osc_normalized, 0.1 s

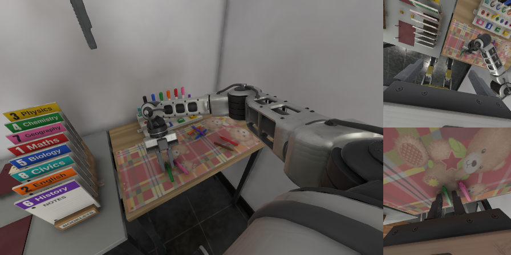R 411 -156 16, -49 10 -87, -20 -98 0, 24. L 433 -11 420, 0 0 -100, 0 -100 0, 110. Base. Head -36 40. Camera 109 -49 460, 62 -45 -64, -58 -81 0

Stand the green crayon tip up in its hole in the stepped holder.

[-0.001, -0.001, -0.003, 0.000, 0.000, 0.000, 0.84, 0.000, 0.000, 0.000, 0.000, 0.000, 0.000, -1.00, 0.000, 0.000, 0.000, 0.000, 0.000]
